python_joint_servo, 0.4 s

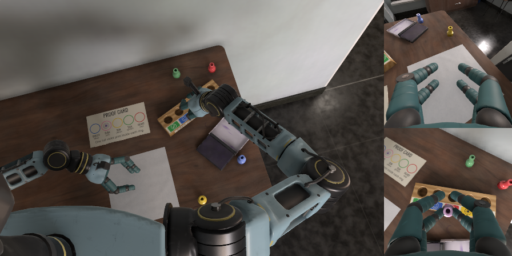R joints 33 58 -56 107 62 -46 85, 495 -178 86, 39 42 -82, 72 -69 -1, 9, tips 19 -13 131, 19 12 131, -19 13 130, -19 -13 130. L joints 20 51 -64 120 82 -49 29, 261 11 80, -19 -74 -64, -97 25 0, 35, tips 18 26 131, 19 -26 131, -19 -26 131, -19 25 131. Torso joints 722. Base. Camera 62 -232 998, 36 5 -93, -3 -100 -7
right.servo_j([0.569, 1.008, -0.985, 1.865, 1.079, -0.810, 1.492])
right.gripper.move(0.009)
right.move_thumb(0.019, -0.013, 0.131)
right.move_index(0.019, 0.012, 0.131)
right.move_middle(-0.019, 0.013, 0.130)
right.move_ring(-0.019, -0.013, 0.130)
left.servo_j([0.350, 0.885, -1.112, 2.099, 1.426, -0.857, 0.509])
left.gripper.move(0.035)
left.move_thumb(0.018, 0.026, 0.131)
left.move_index(0.019, -0.026, 0.131)
left.move_middle(-0.019, -0.026, 0.131)
left.move_ring(-0.019, 0.025, 0.131)
torso.move(0.722)
base.move(0.000, 0.000, 0.000)

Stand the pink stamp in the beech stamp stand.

right.servo_j([0.707, 0.861, -0.945, 1.442, 1.344, -0.863, 1.097])
right.move_middle(-0.019, -0.004, 0.122)
right.move_ring(-0.019, 0.004, 0.122)
left.servo_j([0.349, 0.886, -1.112, 2.100, 1.426, -0.857, 0.509])
left.gripper.move(0.036)
